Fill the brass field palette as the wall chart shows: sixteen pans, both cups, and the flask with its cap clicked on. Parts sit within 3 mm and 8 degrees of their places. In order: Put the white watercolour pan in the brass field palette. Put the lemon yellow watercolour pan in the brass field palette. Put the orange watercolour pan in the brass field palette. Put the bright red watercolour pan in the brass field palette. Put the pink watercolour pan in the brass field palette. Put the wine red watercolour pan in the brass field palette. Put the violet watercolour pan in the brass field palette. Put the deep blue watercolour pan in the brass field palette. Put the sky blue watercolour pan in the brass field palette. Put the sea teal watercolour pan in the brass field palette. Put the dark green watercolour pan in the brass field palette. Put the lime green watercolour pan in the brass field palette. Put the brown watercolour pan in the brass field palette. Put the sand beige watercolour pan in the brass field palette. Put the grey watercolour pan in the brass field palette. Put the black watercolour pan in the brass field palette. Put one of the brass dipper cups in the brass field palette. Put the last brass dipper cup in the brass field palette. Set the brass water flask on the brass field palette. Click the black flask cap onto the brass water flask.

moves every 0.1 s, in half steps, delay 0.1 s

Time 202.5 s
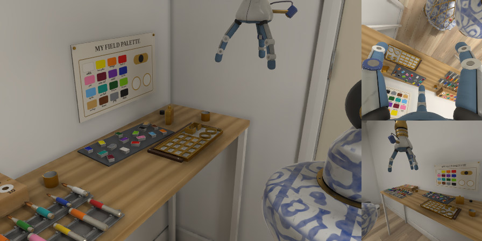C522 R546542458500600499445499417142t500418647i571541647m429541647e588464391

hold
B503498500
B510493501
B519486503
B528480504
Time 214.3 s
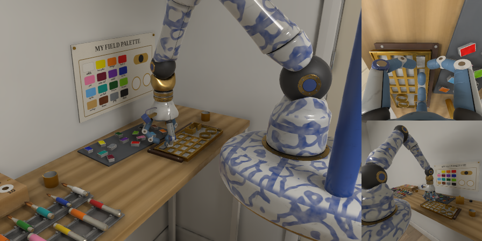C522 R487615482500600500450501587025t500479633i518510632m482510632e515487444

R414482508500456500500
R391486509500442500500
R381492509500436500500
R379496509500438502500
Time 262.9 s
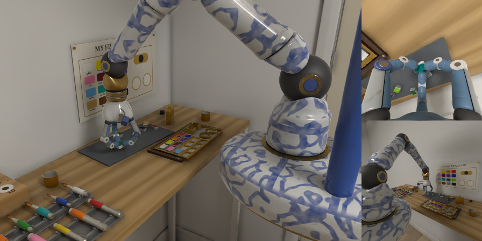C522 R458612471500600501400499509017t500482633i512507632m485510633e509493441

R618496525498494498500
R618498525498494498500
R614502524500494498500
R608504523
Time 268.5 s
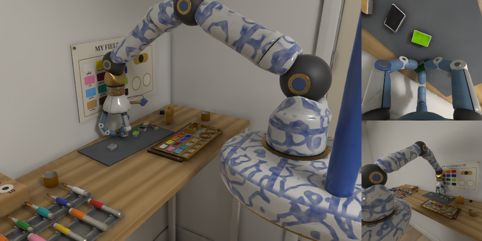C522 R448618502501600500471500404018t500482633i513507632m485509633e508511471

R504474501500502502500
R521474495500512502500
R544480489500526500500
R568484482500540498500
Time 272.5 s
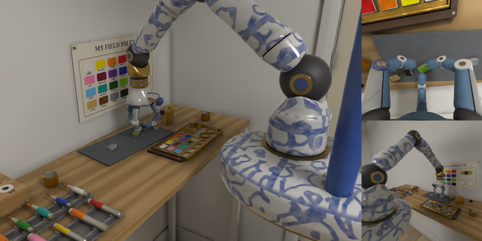C522 R465612504501600499407501463027t500478633i518510632m481511632e513498464

hold
R500500500
hold
R500502500
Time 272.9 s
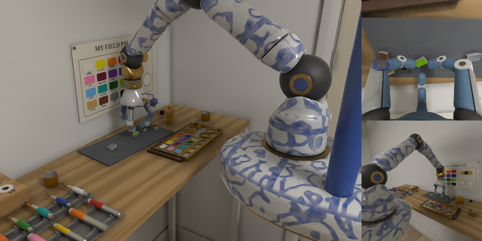C522 R462613505501600500408501460027t500478633i518510632m481511632e511500465

R500512500
R500522500
R500522500
R500516500
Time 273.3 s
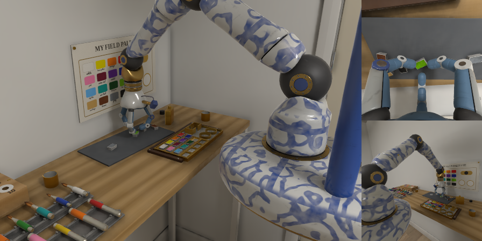C522 R461615505501600500408501460027t500478633i518510632m481511632e511502466

R502510500
Rt500503499i498499500m502498500
Rt500506499i496498500m504497500
R500500500t500505500
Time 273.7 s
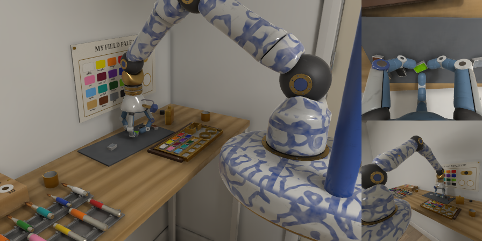C522 R462618505500600500408500460026t500479633i518510632m482511633e510503466

Rt500504500i496498500m504498500
Rt500498500i496498500m500500499
Ri496498500m500500499
Rt500501499i499499499m502498498
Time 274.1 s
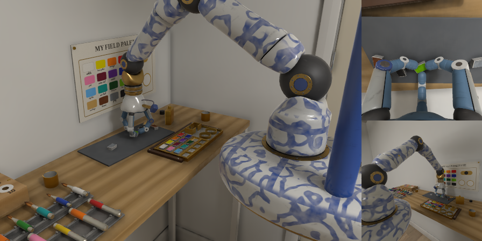C522 R462618505500600500408500460019t500483633i514508632m484510633e510503466

Rt500503499i499499499m504497499
Ri500500499
hold
R500498500m503497498
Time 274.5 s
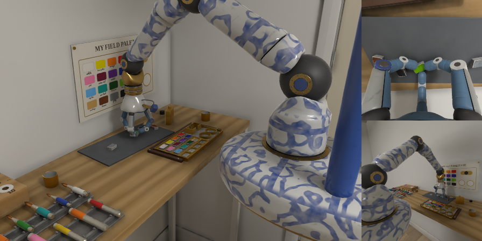C522 R462618505500600500408500460017t500482633i512507632m485510633e510503466

R500486500
R504474499
R527472496500506500500
R552476492500512500500
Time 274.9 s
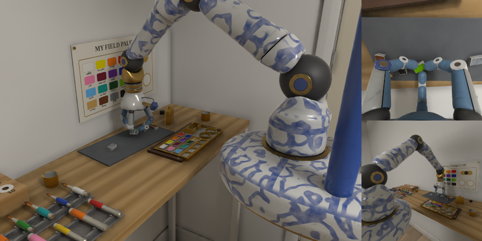C522 R462615505500600500408500460017t500482633i512507632m486510633e511501466

R583482485500520500500
R609486479498526500500
R619492477498528500500
R621496477498530498500
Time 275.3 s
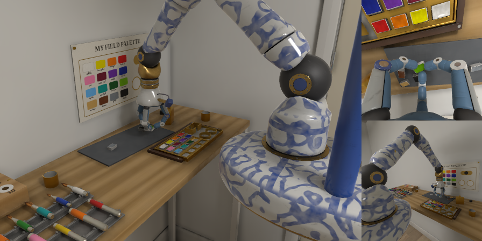C522 R478611502500600500404500473017t500482633i512507632m486510633e520490463

R619500479498530498500e545460485
R613502480500528498500
R592508484500522498500
R565512488498516498500
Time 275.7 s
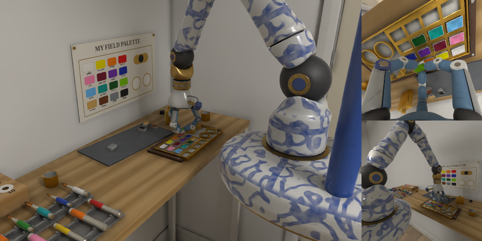C522 R504611497500600500400500494017t500482633i512507632m486510633e531481460

R533508493
R511502498m502496497
hold
hold
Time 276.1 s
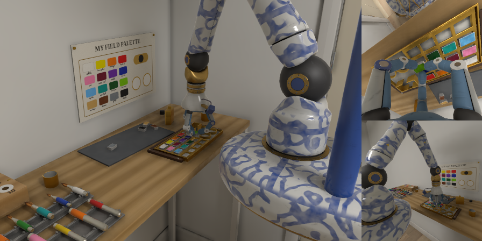C522 R513613495500600500400500502017t500482633i512507632m486510633e534479461

R500514500
R500528500500502500500m501497499
R500526500t500501500m500499500
R500514500t500499500i501500500m499500500
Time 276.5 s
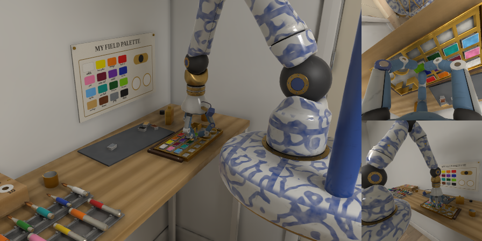C522 R513616495501600500400501502017t500482633i512507631m486510632e532481463

Rt500498500i501501500m499501500
Rt500497500i502501500m498501500
Rt500498500i504502501
R500498500i504502501m498500500
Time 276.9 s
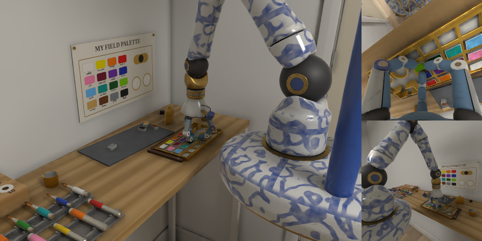C522 R513617495501600500400501502020t500480633i513508631m484510632e531482464

R500490500t500499499i504502501m498500500
R496482501
R482476511500498500500i502501500
R463478527
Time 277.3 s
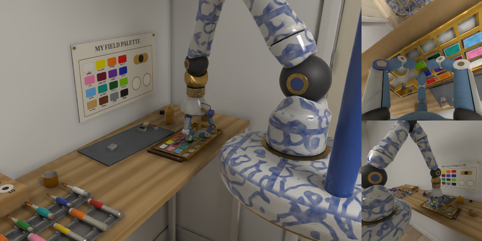C522 R513615495501600500400501502025t500479633i517510633m482510633e532481463

R440482543500498500500
R422486556500496500500
R413492561500494500500
R413496561
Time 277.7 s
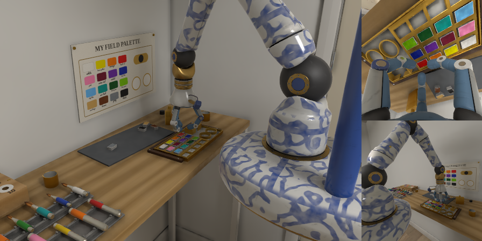C522 R501611504501600499400501500026t500478632i518510632m482510633e528484464

R415498561502496502500
R420502558502496502500
R434508546
R452512533502498502500
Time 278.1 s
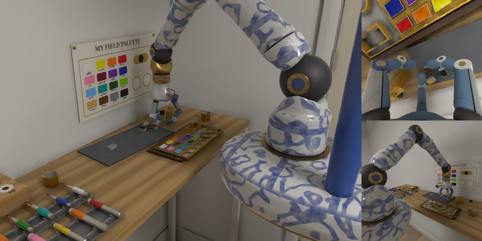C522 R482611517501600499400501497026t500478632i518510632m482510633e520495470

R477508517
R493504505
R500500500
R500500500500500500500
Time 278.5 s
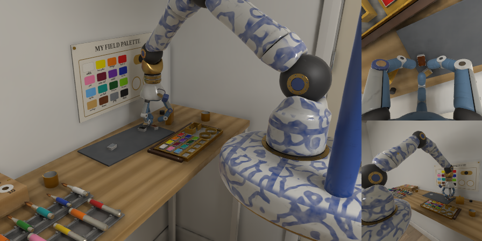C522 R476613522500600500400500496026t500478632i518510632m482510633e516500472

hold
hold
R500510500
R500522500e490512500
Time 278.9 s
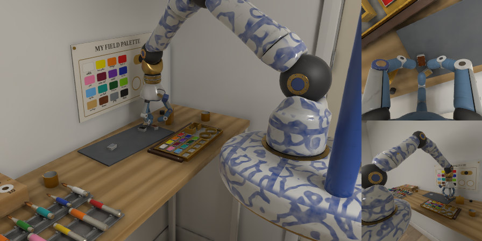C522 R476613522501600500400501496026t500478632i518510632m482510633e516500472

R500524500
R500516500
R502508500
R500504500t500503500i498499500m502499500
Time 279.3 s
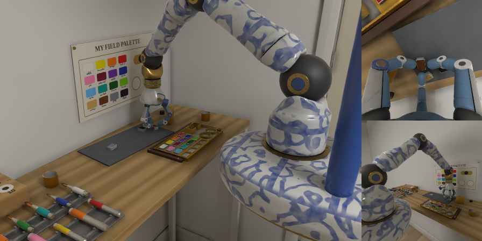C522 R476617521501600500400501496026t500478632i518510632m482510633e515503473

R500502500t500505500i496498500m504497500
Rt500505500
Rt500504500i496498500m504497500
Rt500499500i500500499m505498500
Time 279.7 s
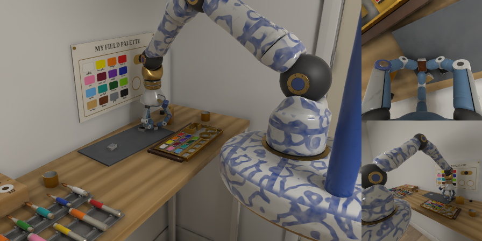C522 R476618522501600500400500496020t500482633i516509633m485508633e515503473

Rt500501499i497498498m503499498
R500498500t500501498
R500486500t500503499i496498499m502499498
R502474498500502500500m501499499
